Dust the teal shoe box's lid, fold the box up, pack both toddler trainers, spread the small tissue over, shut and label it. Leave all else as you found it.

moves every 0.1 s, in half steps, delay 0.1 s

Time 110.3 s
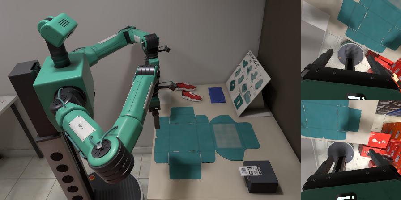C534 R487654443501600500520500402110e459614355 L489656538501600500519500402110e452615623

R497456501e503458502 L497456501e500460500
R496456502e503458502 L497456501e500460500
R496462502e503462502 L496462502e500464500
R497470501e502464501 L496470502e500468500
R497478501e502472501 L497480501e500476500
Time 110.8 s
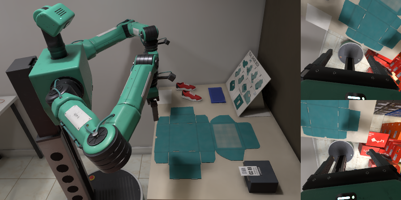C534 R487643443501600500520500402110e459604355 L489645538501600500519500402110e452604623

L497488501
hold
hold
L499498502
hold
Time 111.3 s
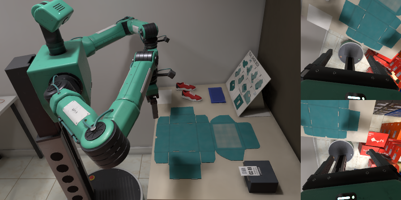C534 R487640442501600500520500402110e459600355 L489642538501600500519500402110e452601623

hold
B504497494
B512490479
B522481462
B530474448
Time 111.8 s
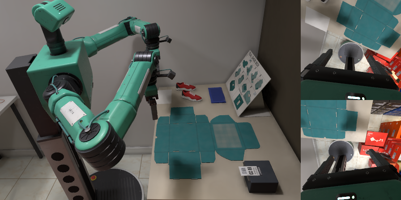C534 R487639439501600500517500402110e458600351 L491642535501600499517499401110e458601619

B535469439
B536467436
B533470441
R491494503 B526477453
B517485469
